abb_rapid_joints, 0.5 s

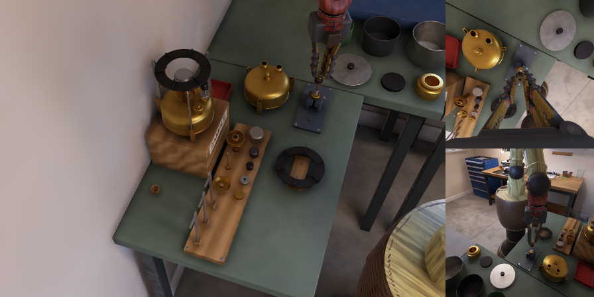R joints 23 16 29 86 0 48 -165, 578 -227 160, 0 0 -100, -61 -80 0, 16. Torso joints 265. Camera 83 616 1162, 41 -40 -82, -71 -70 -2
MoveAbsJ [22.6,16.4,29.3,86.3,0.1,47.6,-165.4], vmax, fine, tool0;
g_MoveTo 15.9;
Set_torso [264.9];

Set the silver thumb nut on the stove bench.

MoveAbsJ [22.6,16.4,29.3,86.4,0.1,47.6,-166.1], vmax, fine, tool0;
g_MoveTo 30.9;
